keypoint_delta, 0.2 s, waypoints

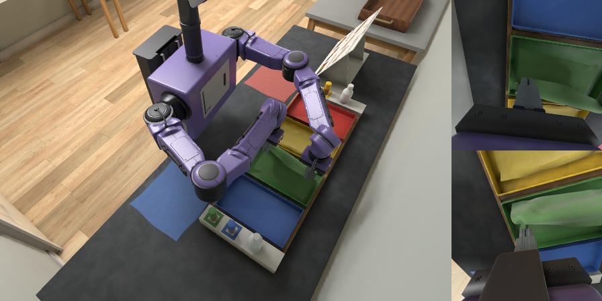R 141 883 607, 0 100 0, 79 0 -61, 1. L 288 882 487, 0 100 0, -79 0 61, 2. Base. Camera 1800, -2 83 56, 100 3 0

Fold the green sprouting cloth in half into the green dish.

R494505492504499498497500504 L495505493497501502504500497 B500500500
